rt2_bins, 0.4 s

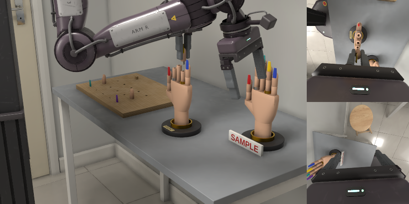R 449 -367 1024, 23 -8 -97, -85 -51 -16, 110. L 440 23 1004, 0 0 -100, 97 24 0, 16. Base. Camera -64 -1261 1346, 28 90 -34, 95 -31 -2

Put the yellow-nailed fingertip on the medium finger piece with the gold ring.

0 128 128 128 128 128 128 0 128 127 118 130 127 126 255 128 128 128
